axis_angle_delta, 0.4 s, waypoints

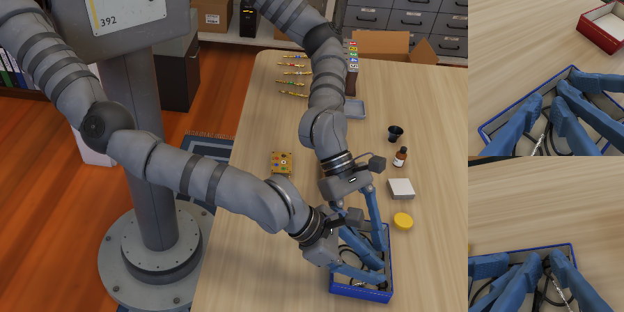R 784 153 46, 55 58 -60, 72 -69 0, 11. L 746 189 46, 78 -3 -63, -4 -100 1, 11. Camera 976 -288 742, -59 39 -70, 54 84 1

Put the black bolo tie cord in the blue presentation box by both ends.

right position: -0.1 -0.1 0.7
left position: -0.2 0.0 0.6
